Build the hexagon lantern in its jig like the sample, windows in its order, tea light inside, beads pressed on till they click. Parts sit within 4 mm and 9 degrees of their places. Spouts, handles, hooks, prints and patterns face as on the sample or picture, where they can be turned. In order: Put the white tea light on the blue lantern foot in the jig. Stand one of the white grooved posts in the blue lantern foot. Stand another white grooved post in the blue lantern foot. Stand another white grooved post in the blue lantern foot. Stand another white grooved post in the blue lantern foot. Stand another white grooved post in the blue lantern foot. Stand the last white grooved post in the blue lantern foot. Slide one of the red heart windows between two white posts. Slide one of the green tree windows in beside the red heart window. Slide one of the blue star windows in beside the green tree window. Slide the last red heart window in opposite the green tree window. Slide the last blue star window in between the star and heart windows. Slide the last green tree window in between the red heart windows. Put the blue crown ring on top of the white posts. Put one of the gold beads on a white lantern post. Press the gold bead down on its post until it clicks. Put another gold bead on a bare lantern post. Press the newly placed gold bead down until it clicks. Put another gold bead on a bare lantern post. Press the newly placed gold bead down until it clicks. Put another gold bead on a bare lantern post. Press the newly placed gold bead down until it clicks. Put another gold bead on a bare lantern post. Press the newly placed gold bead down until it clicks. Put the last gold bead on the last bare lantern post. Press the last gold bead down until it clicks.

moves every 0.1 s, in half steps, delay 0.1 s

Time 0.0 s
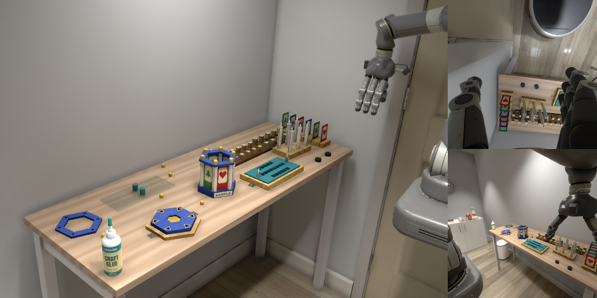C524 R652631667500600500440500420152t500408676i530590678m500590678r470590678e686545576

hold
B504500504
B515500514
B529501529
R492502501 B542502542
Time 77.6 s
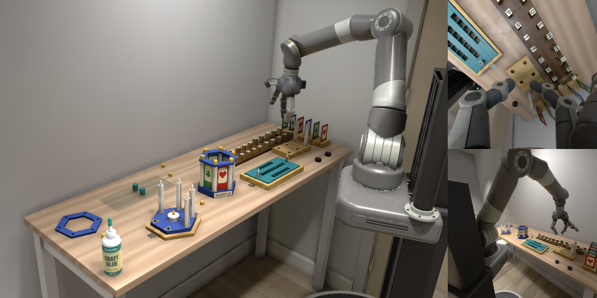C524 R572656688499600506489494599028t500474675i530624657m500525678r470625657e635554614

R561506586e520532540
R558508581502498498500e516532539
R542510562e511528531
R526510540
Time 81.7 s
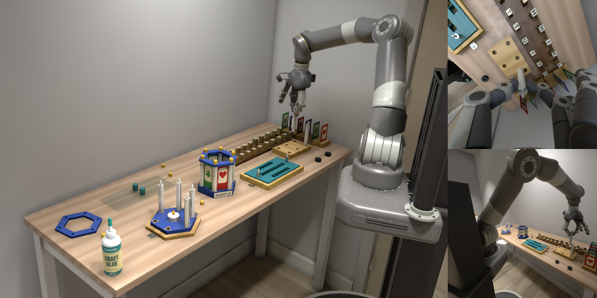C524 R582652701498600507480493598010t500482674i530605672m500515676r470601673e639559621

R443462415498488500500i500495502r500495502e487468453
R443466415498488500500i500493503r500495502e483468451
R441468413498488500500i500493503e481470452
R441472413498488500500e479474454
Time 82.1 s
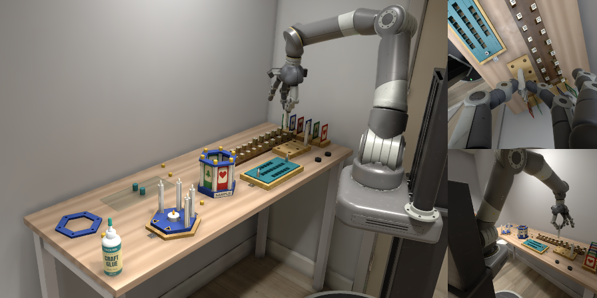C524 R569644683498600506470493595010t500482674i530599674m500515677r470596676e636551609

R441474413498488500500e479476454
R441476413498490500500t500524488i500498501m500463479e477480456
R441478413498490500500e477482456
R439480412498488500500e478484458
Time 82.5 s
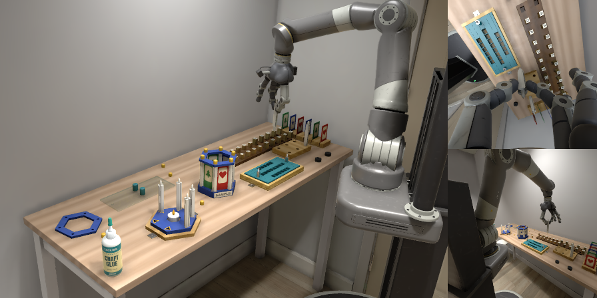C524 R556638663497600506462494592010t500482674i530595676m500515677r470595676e631545598

R439480412500488500500e478486462
R439482414500488500500
R439484414498488500500
R437486414498488500500
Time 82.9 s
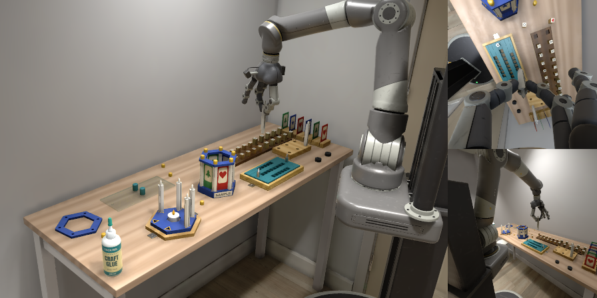C524 R543634644497600506454493588010t500482674i530595676m500515677r470595676e626542589

R437486414498488500500
R437486414498490500500e484500498
R437488414498488500500e483504508
R437490414498488502500e480506516
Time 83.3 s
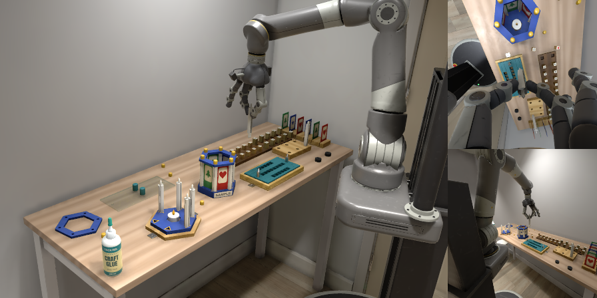C524 R527631622497600505445494583010t500482674i530595676m500515677r470595676e620541586

R437492414500488502500e474508521
R435494414500488500500
R433494414498488500500
R433496414498486502500
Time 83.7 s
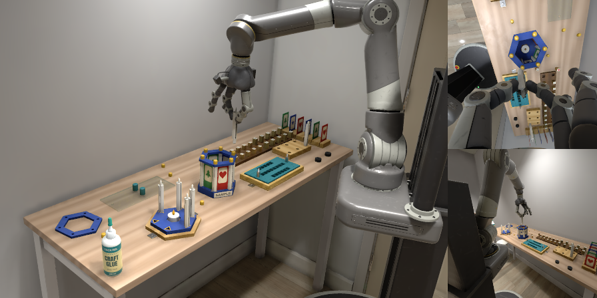C524 R514629605497600505439494579010t500482674i530595676m500515677r470595676e615543590

R435498416500486502500
R433498416500486500500e436522525
R433502416500486500500e430526521
R433506416500486502500e427528511
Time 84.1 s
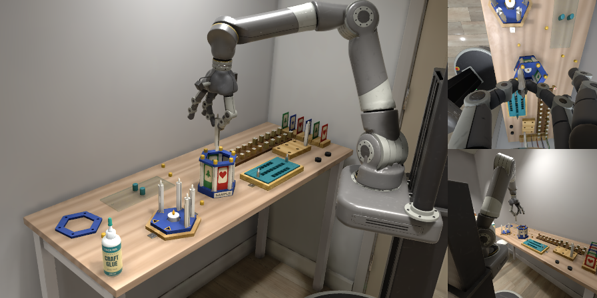C524 R500629586497600504431495572010t500482674i530595676m500515677r470595676e602547595

R431506414500486502500e424532502
R429510417498486502500e419534494
R431516418498486502500e418538486
R432520420500484502500e420540480
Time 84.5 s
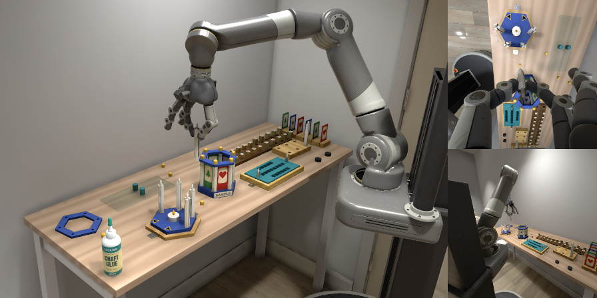C524 R485631568496600504423495564010t500482674i530595676m500515677r470595676e584554595

R430526423500482502500e419544474
R430536427500482502500e421548470
R433548432500482502500
R440562442498484502500
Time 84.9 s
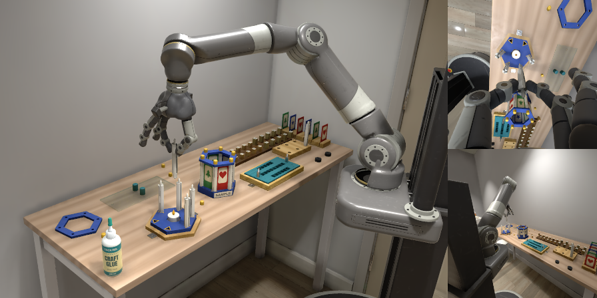C524 R469638551496600504416494553010t500482674i530595676m500515677r470595676e565564589

R445576453498484502500
R459586470500486502500
R472590483500488504500e466544505
R485572493498492504500
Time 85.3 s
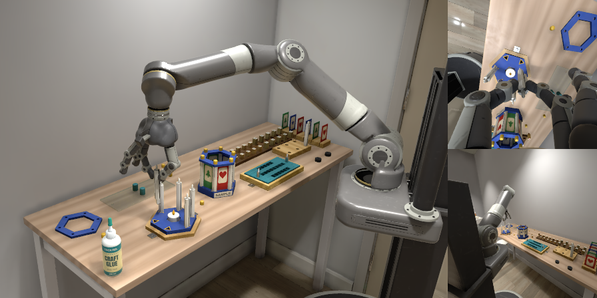C524 R459655541495600503410494544010t500482674i530595676m500515677r470595676e551576583

R496550502
R500522504
R500506502
hold
